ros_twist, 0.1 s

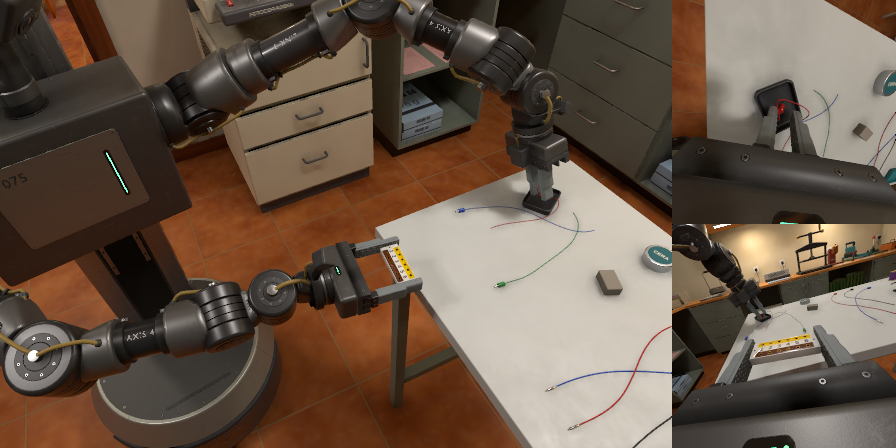R 537 398 84, 25 97 -5, 97 -25 1, 80. L 518 750 32, 33 10 -94, 94 -16 31, 19. Camera 899 96 672, -61 32 -72, 53 84 -7

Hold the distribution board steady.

right_twist: {linear: {x: 0.000, y: 0.000, z: 0.000}, angular: {x: 0.00, y: 0.00, z: 0.00}}
right_gripper: {position: 0.070}
left_twist: {linear: {x: -0.023, y: -0.015, z: 0.085}, angular: {x: 0.00, y: 0.00, z: 0.00}}
left_gripper: {position: 0.019}
